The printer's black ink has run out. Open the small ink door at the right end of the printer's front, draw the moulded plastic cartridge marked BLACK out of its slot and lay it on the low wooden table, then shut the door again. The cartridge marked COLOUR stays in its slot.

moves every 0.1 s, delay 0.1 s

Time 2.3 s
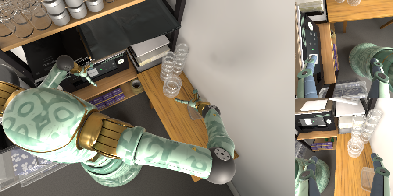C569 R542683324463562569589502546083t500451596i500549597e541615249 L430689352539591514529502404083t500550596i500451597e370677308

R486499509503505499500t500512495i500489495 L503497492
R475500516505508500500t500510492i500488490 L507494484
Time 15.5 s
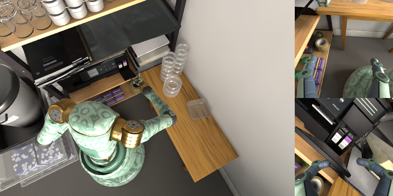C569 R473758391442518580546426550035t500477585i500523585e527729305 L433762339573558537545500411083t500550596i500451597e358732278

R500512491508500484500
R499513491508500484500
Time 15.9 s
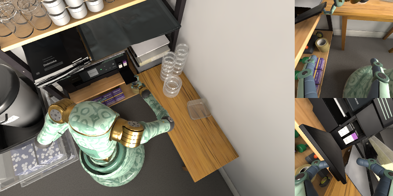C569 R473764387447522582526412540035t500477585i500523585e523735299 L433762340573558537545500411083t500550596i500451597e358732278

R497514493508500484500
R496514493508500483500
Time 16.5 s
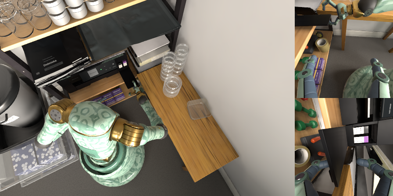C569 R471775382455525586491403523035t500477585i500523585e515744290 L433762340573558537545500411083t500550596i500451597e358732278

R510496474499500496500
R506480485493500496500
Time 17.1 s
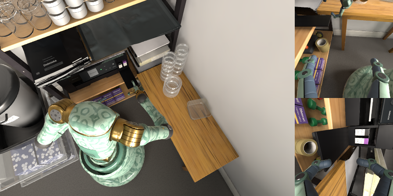C569 R470765383460549578478413544035t500477585i500523585e522737297 L433762340573558537545500411083t500550596i500451597e358732278

R478497542485500492500
R482498532489500494500
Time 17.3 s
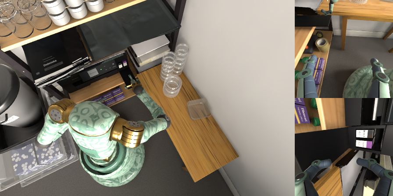C569 R465764392463560571473420553035t500477585i500523585e517735310 L433762340573558537545500411083t500550596i500451597e358732278

R489498520493500496500
R495499509496500498500
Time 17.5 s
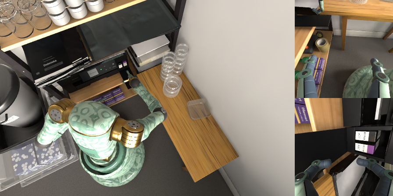C569 R463764397465565568471424558035t500477585i500523585e514733316 L433762340573558537545500411083t500550596i500451597e358732278

R498499502
hold
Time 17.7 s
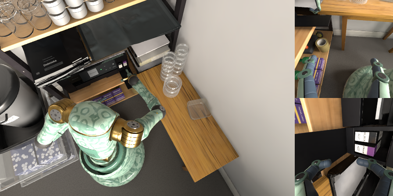C569 R462764398466566567470425559035t500477585i500523585e513733317 L433762340573558537545500411083t500550596i500451597e358732278

hold
Rt500508505i500506511
Ri500508511
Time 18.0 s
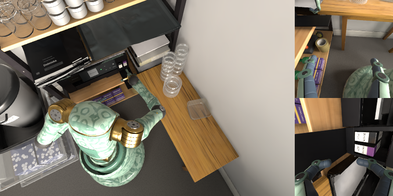C569 R462764398466566567470425559035t500478586i500524587e513733317 L433762340573558537545500411083t500550596i500451597e358732278

Rt500507505i500511509
Rt500502503i500522501
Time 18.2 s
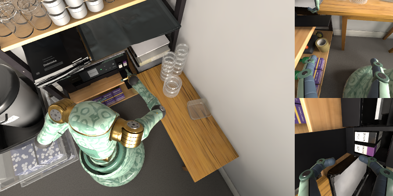C569 R462764398466566567470425559037t500484590i500531595e513733317 L433762340573558537545500411083t500550596i500451597e358732278

Ri500525498
Rt500497503i500524495
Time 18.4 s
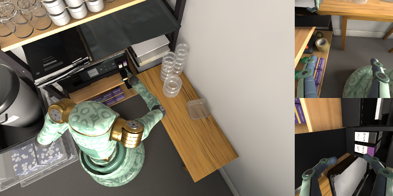C569 R462764398466566567470425559050t500485592i500546596e513733317 L433762340573558537545500411083t500550596i500451597e358732278

Rt500492505i500517494
hold
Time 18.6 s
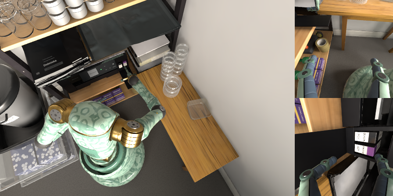C569 R462764398466566567470425559067t500481594i500559592e513733317 L433762340573558537545500411083t500550596i500451597e358732278

hold
R493501505
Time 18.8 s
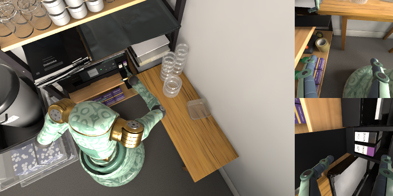C569 R462764398466566567470425559075t500477597i500563589e513733317 L433762340573558537545500411083t500550596i500451597e358732278

R486503511
R480505517
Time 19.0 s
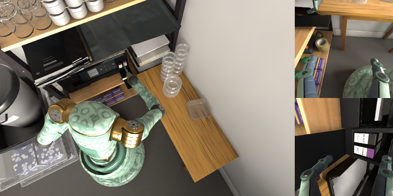C569 R459765400466566567470425559076t500476597i500563589e510733320 L433762340573558537545500411083t500550596i500451597e358732278

R478505521
R480504524
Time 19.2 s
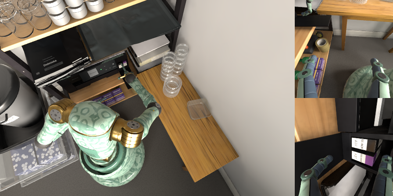C569 R453767407466566567470425559076t500476597i500563589e504732324 L433762340573558537545500411083t500550596i500451597e358732278

R484503524
R488502521
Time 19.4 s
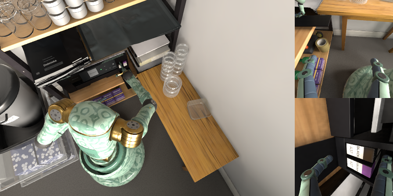C569 R451767411466566567470425559076t500476597i500563589e498731328 L433762340573558537545500411083t500550596i500451597e358732278

R491502516
R495503508
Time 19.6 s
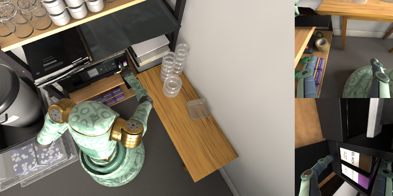C569 R449768415466566567470425559076t500476597i500563589e493729331 L433762340573558537545500411083t500550596i500451597e358732278

R499505502
R501506500
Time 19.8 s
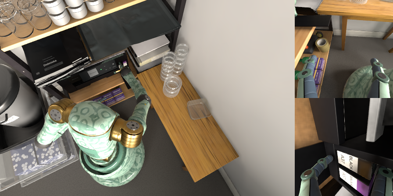C569 R448769415466566567470425559076t500476597i500563589e492729332 L433762340573558537545500411083t500550596i500451597e358732278

R501506498
R501504496500501500500i500498501
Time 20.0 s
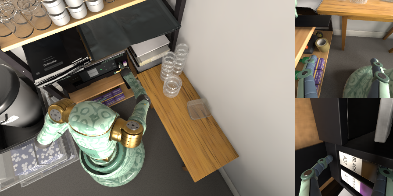C569 R448770415465566567470425559078t500476597i500566587e491729331 L433762340573558537545500411083t500550596i500451597e358732278

R502502494500502500500i500494503
R503501492500502500500i500489505e506503496
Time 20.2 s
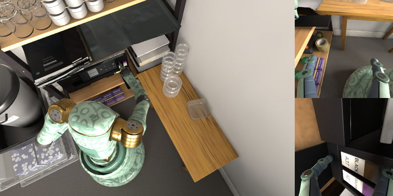C569 R449771414467566568471424559079t500476597i500566586e492730331 L433762340573558537545500411083t500550596i500451597e358732278

R503500492500503500500i500486506e507503496
R503500491500503500500i500484508e506504495
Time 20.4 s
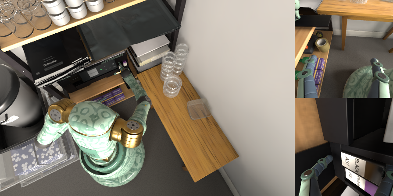C569 R449771413467565568472424559076t500476597i500564587e494730330 L433762340573558537545500411083t500550596i500451597e358732278

R504501491499503500500e505506493
R504502491e504506494
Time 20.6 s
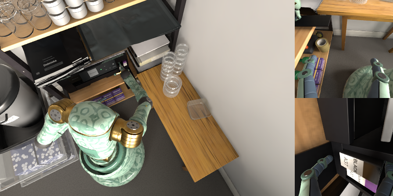C569 R450770411469565569474424560076t500476597i500563588e495731328 L433762340573558537545500411083t500550596i500451597e358732278

R503502492500502499500e503505494
R503501495501503500500
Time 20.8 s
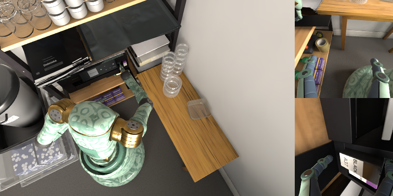C569 R450770410470565570474424560076t500476597i500563588e496733327 L433762340573558537545500411083t500550596i500451597e358732278

R501501496503504501500
R501500496507505503500
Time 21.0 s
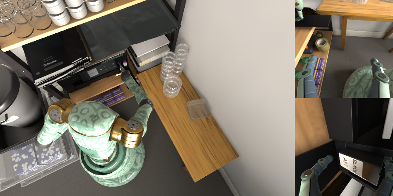C569 R450770410471563572476422558075t500476597i500562588e496734326 L433762340573558537545500411083t500550596i500451597e358732278

R500499497511507504500
R500498498513509504500
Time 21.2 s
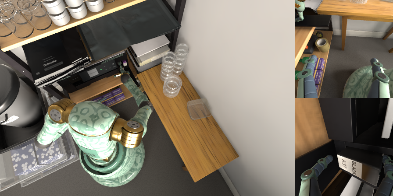C569 R450770410473556578482417553072t500476597i500559589e494737322 L433762340573558537545500411083t500550596i500451597e358732278

R499498498514510504500
R500498500514511503500
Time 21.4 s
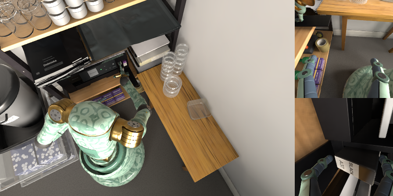C569 R450770410479544587489410543067t500477597i500555592e490741318 L433762340573558537545500411083t500550596i500451597e358732278

R499499502513511503500
R499500503513511503500
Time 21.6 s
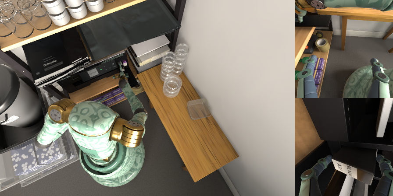C569 R450769411485535592494406535065t500477597i500552593e484745314 L433762340573558537545500411083t500550596i500451597e358732278

R499500502512511502500
R500500501508508501500e469502492
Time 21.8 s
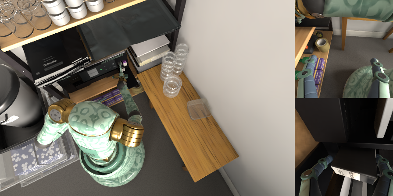C569 R450770411491529595498404529064t500477597i500552593e474746311 L433762340573558537545500411083t500550596i500451597e358732278

R500500500505504500500
R500499500503502500500
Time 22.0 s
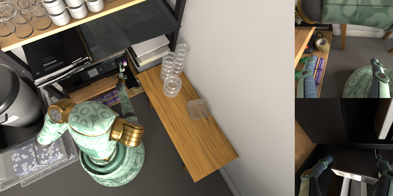C569 R450770411494525597499403525064t500477597i500552593e470746310 L433762340573558537545500411083t500550596i500451597e358732278

R500499499
hold
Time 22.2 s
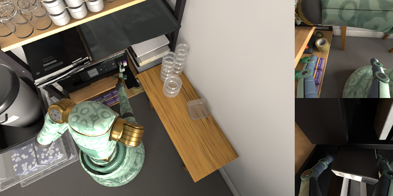C569 R450770411495524597499403524064t500477597i500552593e469746310 L433762340573558537545500411083t500550596i500451597e358732278

hold
hold
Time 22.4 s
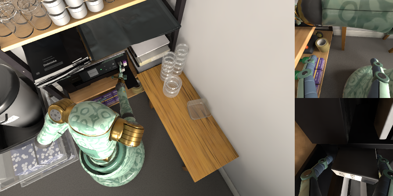C569 R450770411495524597499403524064t500477597i500552593e469746310 L433762340573558537545500411083t500550596i500451597e358732278

hold
hold
R501498500
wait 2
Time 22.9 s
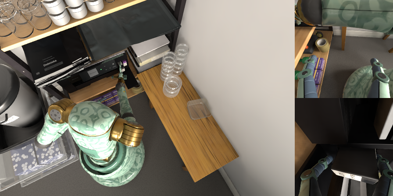C569 R450770411495524597499403524064t500477597i500551593e469746310 L433762340573558537545500411083t500550596i500451597e358732278

hold
Rt500502500i500495504
Rt500515500i500499503
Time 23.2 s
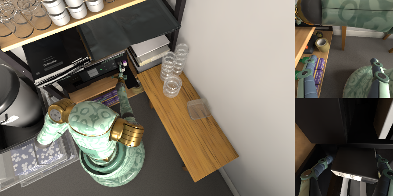C569 R450770411495524597499403524064t500477597i500551594e469746310 L433762340573558537545500411083t500550596i500451597e358732278

Rt500527494i500498502
Ri500486502
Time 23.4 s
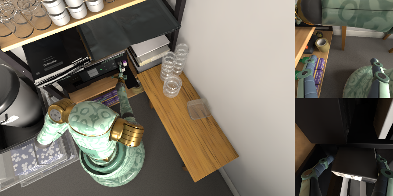C569 R450770411495524597499403524055t500486597i500553595e469746310 L433762340573558537545500411083t500550596i500451597e358732278

Rt500527487i500482502
R500498499t500533477i500480503
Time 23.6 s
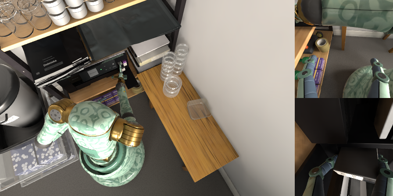C569 R450770411495525597499403525053t500491597i500555592e469746310 L433762340573558537545500411083t500550596i500451597e358732278

Rt500532472
Ri500474507
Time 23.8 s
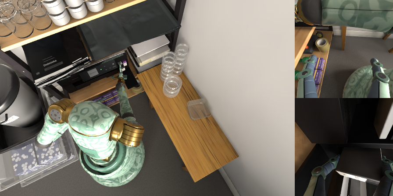C569 R450770411495525597499403524052t500496596i500558589e469746310 L433762340573558537545500411083t500550596i500451597e358732278

Ri500472507
Rt500527474
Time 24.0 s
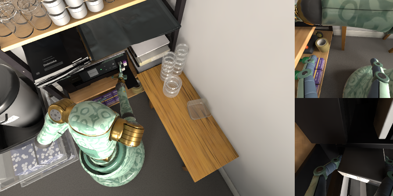C569 R450770411495525597499403525052t500496596i500559589e469746310 L433762340573558537545500411083t500550596i500451597e358732278

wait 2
R503498494
R507498487
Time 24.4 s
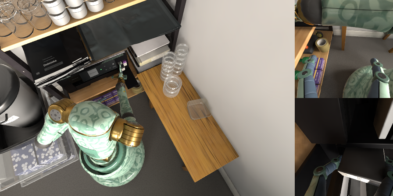C569 R450770411495525597499403525052t500496596i500559589e470747309 L433762340573558537545500411083t500550596i500451597e358732278

R510498481
R512498477
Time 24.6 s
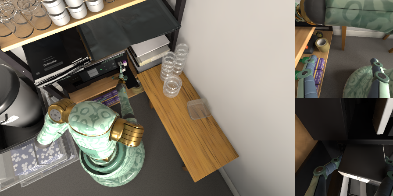C569 R452769408495525597499403525052t500496596i500559589e473749305 L433762340573558537545500411083t500550596i500451597e358732278

R513498475
R513498474e521508478
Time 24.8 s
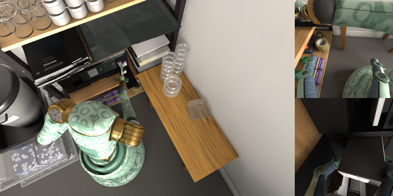C569 R454769403495525597499403525052t500496596i500559589e477751300 L433762340573558537545500411083t500550596i500451597e358732278

R513494474
R513491474
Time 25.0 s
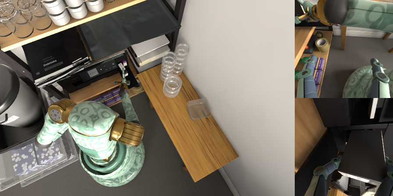C569 R457769397495525597499403525052t500496596i500559589e482753295 L433762340573558537545500411083t500550596i500451597e358732278

R511491479
R508493485
